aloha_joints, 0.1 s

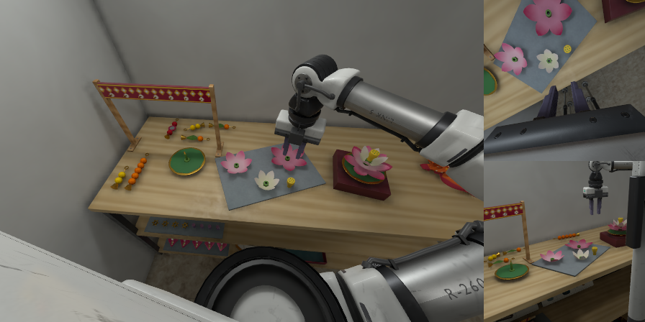R joints 65 108 -77 123 -71 91 -116, 634 -5 268, 5 -1 -100, -9 -100 1, 27. Torso joints 633. Base. Camera 243 23 661, 61 19 -77, 30 -95 0
[1.142, 1.876, -1.339, 2.141, -1.235, 1.580, -2.017, 0.24, 0.633, 0.000, 0.000, 0.000]

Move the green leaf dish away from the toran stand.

[1.004, 1.891, -1.394, 2.144, -1.268, 1.524, -1.864, 0.24, 0.633, 0.000, 0.000, 0.000]
